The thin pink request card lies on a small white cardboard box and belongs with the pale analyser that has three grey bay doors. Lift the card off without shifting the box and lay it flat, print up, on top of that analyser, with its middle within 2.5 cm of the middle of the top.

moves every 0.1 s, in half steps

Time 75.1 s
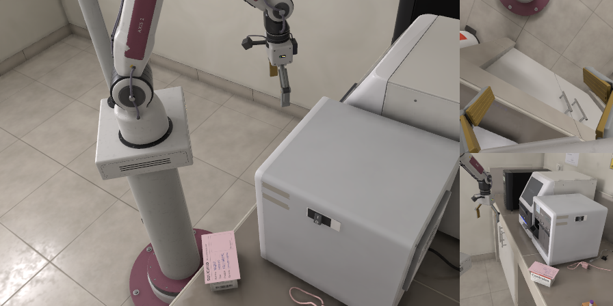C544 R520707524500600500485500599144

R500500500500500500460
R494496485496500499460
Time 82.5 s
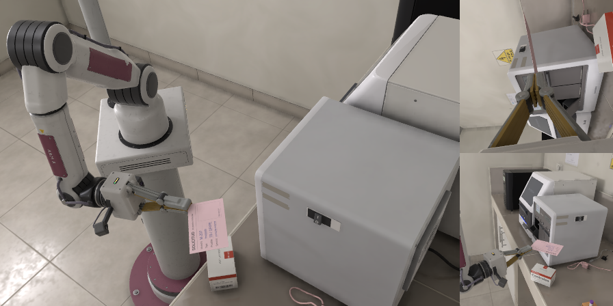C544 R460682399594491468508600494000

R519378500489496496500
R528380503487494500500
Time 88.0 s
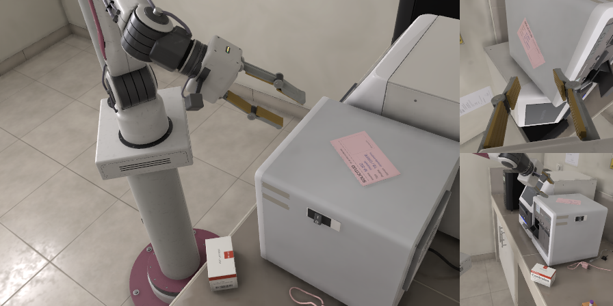C544 R515633412582557491443582506060

hold
hold
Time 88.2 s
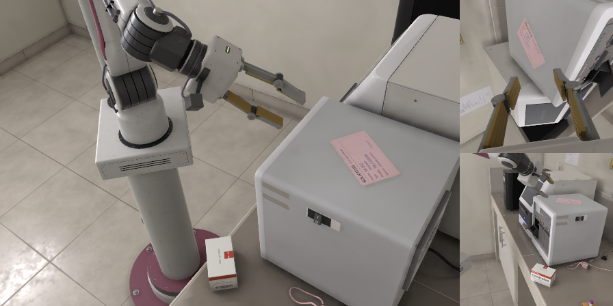C544 R515633412582557491443582506060

hold
hold
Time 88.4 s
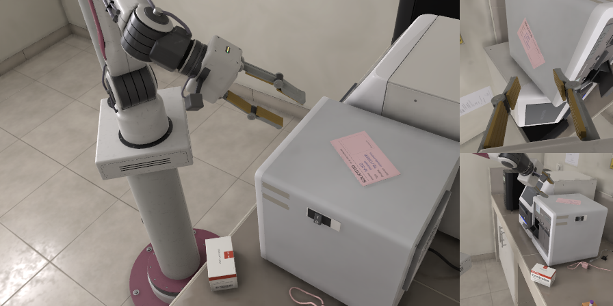C544 R515633412582557491443582506060

done
